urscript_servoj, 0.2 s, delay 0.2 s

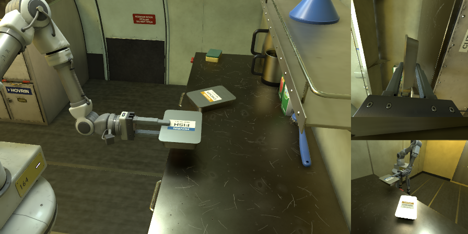R joints -85 56 -25 129 -114 72 101, 421 301 74, 100 5 -1, -1 0 -100, 32. Torso joints 307. Camera 565 -425 614, -13 82 -56, 99 16 0
servoj([-1.4915, 0.9845, -0.4359, 2.2596, -1.9918, 1.2527, 1.7660])
rq_move(154)
set_torso([0.307])

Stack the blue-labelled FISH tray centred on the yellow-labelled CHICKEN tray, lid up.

servoj([-1.4883, 1.0214, -0.4637, 2.0835, -2.2027, 1.2061, 1.7344])
rq_move(162)
